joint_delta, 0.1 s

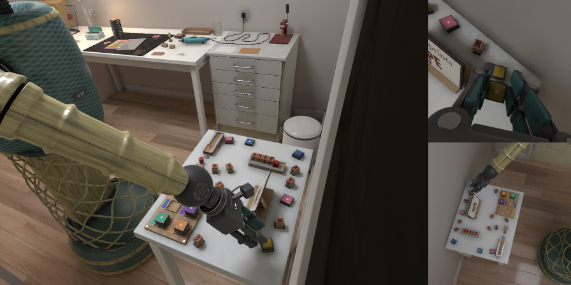R joints 123 27 21 95 95 11 42, 908 -244 834, 52 19 -83, 35 -94 0, 31. Torso joints 586. Base. Camera 991 -583 1427, -33 70 -64, 93 35 -10

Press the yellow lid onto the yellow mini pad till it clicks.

R500501501500502501498488 B500500500
